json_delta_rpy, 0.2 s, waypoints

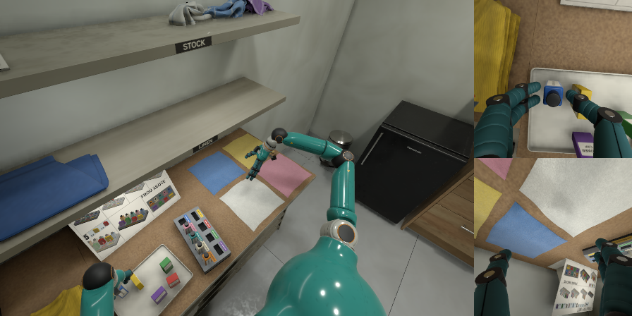R 600 -253 158, 33 41 -85, -79 62 0, 126, tips 0 -75 146, 12 74 147, -12 74 147. L 530 462 71, 20 4 -98, 17 -98 0, 39, tips 0 29 146, 12 -27 147, -12 -28 147. Base. Camera 114 325 949, 50 -51 -70, -68 -74 5

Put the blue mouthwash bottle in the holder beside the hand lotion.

{"right": {"position": {"x": 0.0, "y": -0.2, "z": -0.1}}, "left": {"position": {"x": 0.2, "y": 0.1, "z": -4.5}, "thumb": {"thumb_x": 0.0, "thumb_y": -0.8, "thumb_z": -0.1}, "index": {"index_x": 0.0, "index_y": -0.1, "index_z": -0.1}, "middle": {"middle_x": 0.0, "middle_y": 1.6, "middle_z": 0.0}}, "base": {"forward": 0.0, "left": -0.3, "turn_left": 0.0}}
